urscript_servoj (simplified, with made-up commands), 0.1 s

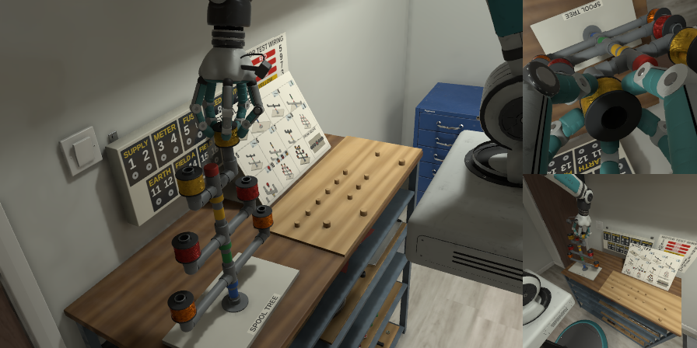R joints -8 11 108 19 61 -22, 533 138 406, -1 29 -96, 94 34 9, 42, tips 0 -30 146, 29 -10 146, 18 24 146, -16 22 147, -28 -10 146. Torso joints 861. Base. Camera 12 757 767, 51 -70 -50, -84 -54 -10
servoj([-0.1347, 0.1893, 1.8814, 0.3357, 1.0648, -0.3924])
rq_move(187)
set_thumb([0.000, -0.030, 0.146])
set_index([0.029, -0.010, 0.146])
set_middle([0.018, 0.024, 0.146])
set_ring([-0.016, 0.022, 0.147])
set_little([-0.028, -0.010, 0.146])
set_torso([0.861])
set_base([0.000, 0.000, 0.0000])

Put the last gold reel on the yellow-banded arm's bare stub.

servoj([-0.1348, 0.2094, 1.8995, 0.3427, 1.0302, -0.4064])
rq_move(210)
set_thumb([0.000, -0.021, 0.142])
set_index([0.015, -0.003, 0.140])
set_middle([0.010, 0.012, 0.141])
set_ring([-0.007, 0.011, 0.140])
set_little([-0.014, -0.006, 0.140])
set_base([0.000, 0.000, -0.0002])
